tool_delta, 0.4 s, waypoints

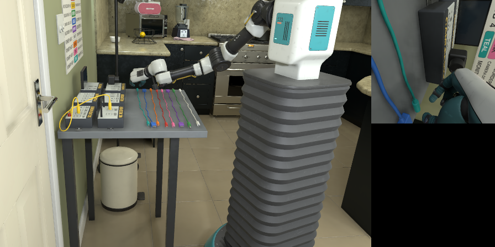R -245 452 1822, -14 61 78, -99 0 -17, 10, tips 15 29 124, 15 64 125, 6 44 75, -10 41 66, -21 40 59. Base. Camera 1338, 2 34 94, 100 -6 0

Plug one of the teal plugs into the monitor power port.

R521502515501500501501t500500500i500500500m500500501l499500499
